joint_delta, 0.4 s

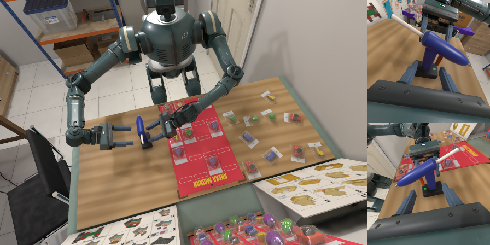R joints 76 60 -70 67 -37 88 -85, 512 -297 935, -2 89 -46, 100 3 1, 66. L joints 80 5 -84 68 -59 37 -47, 513 -208 909, 1 -90 -43, -100 -2 2, 55. Torso joints 273. Base. Camera 941 -120 1661, -51 9 -86, 24 97 -5

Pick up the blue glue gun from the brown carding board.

R500501500501500499501500 L530581517576512529526500 B500500500
